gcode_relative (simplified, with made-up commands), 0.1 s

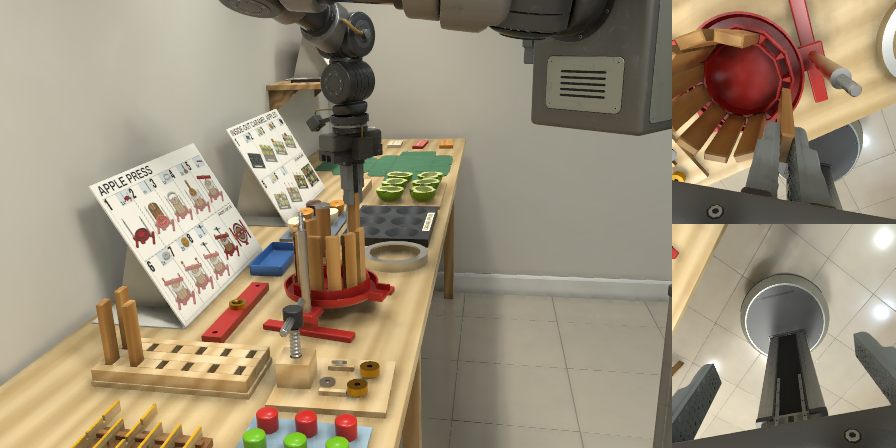R 282 -61 443, 0 0 -100, 0 -100 0, 110. L 445 279 208, -1 0 -100, 3 -100 0, 9. Base. Camera -499 947 511, 80 -53 -29, -56 -82 -5

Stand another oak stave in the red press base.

T2 G91 G1 X-0.4 Y-0.5 Z-2.7 A-0.2 B0.1 C0.3 S0.0
